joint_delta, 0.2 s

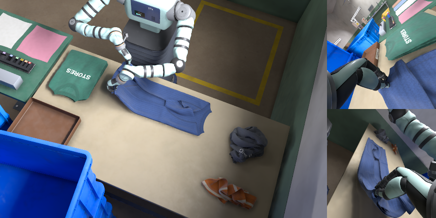R joints 51 42 -60 133 70 -85 57, 323 -17 964, 0 0 -100, 50 87 0, 0, tips 11 32 104, 18 41 105, 4 40 105. L joints 65 28 -54 82 85 -71 17, 534 -17 964, 1 0 -100, -50 87 0, 1, tips 12 -28 106, 18 -41 105, 2 -42 106. Torso joints 306. Base. Camera 1419 575 2671, -45 -14 -88, -37 93 5

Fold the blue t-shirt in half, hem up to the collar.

R531478499495520477530500t505529485i498482491m500491495 L505524508519525484503499t505464482i496520489m502511493 B500500500
